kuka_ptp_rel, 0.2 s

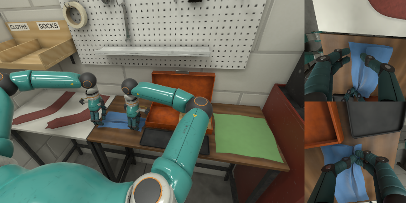R joints 119 52 -71 101 -82 94 84, 495 -63 15, -4 1 -100, -99 15 4, 0, tips 0 -5 142, 12 7 145, -12 7 145. L joints 142 63 -101 105 -67 78 63, 498 123 40, -3 0 -100, 100 -4 -3, 23, tips 0 20 145, 12 -20 147, -12 -20 147. Torso joints 317. Base. Camera -34 -280 596, 77 18 -61, 17 -98 -7

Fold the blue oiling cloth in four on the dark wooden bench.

L: PTP_REL {A1 -0.78, A2 -0.97, A3 -0.56, A4 0.37, A5 -0.98, A6 -1.07, A7 2.72}
L: GRIP(17.3)
L: SET_thumb({thumb_x 0.0, thumb_y -0.9, thumb_z 0.0})
